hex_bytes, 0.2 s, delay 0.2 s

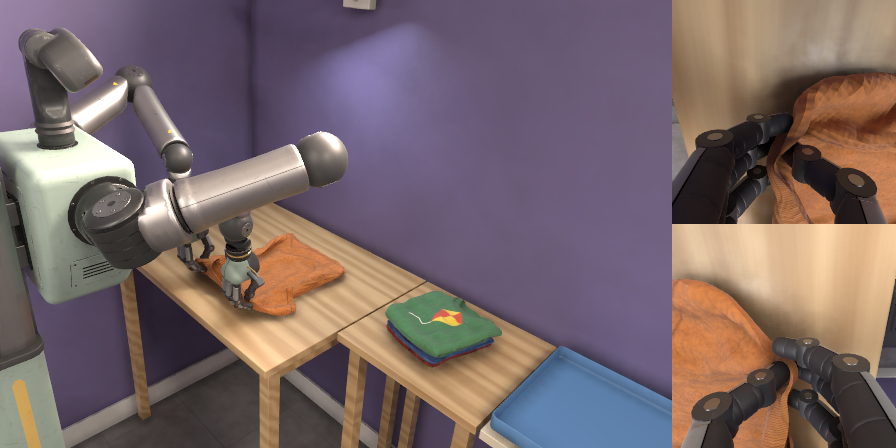R -185 741 1085, 4 98 17, -72 15 -67, 0, tips 0 -4 143, 23 0 144, 0 13 148, -23 0 144. L -334 741 1246, 17 99 3, 71 -14 69, 0, tips 0 4 143, 23 -2 144, 0 -13 148, -23 -2 144. Base. Camera 788, 3 43 90, 100 -6 0

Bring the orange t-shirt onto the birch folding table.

80A8818357A58077FAFFF80080080080080080080080080080080080080B77B8368517FF808FFF800800800800800800800800800800800800800800800
